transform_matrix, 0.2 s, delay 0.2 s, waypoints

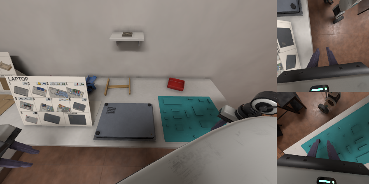R 143 -489 861, 0 0 -100, 91 41 0, 35. L 375 328 917, 0 0 -100, -94 33 0, 31. Base. Head -24 47. Camera 143 -32 1369, 62 -28 -73, -41 -91 0
right matrix: -0.408 0.913 0.004 0.143 0.913 0.408 0.002 -0.489 0.000 0.004 -1.000 0.861; gripper: 0.035
left matrix: -0.332 -0.943 0.000 0.375 -0.943 0.332 0.002 0.328 -0.002 0.001 -1.000 0.917; gripper: 0.031
base: 0.000 0.000 0.000
head: -0.420 0.819

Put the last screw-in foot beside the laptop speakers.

right matrix: -0.516 0.856 0.000 0.129 0.856 0.516 -0.006 -0.508 -0.005 -0.003 -1.000 0.848
left matrix: -0.335 -0.942 0.000 0.375 -0.942 0.335 0.000 0.327 0.000 0.000 -1.000 0.917
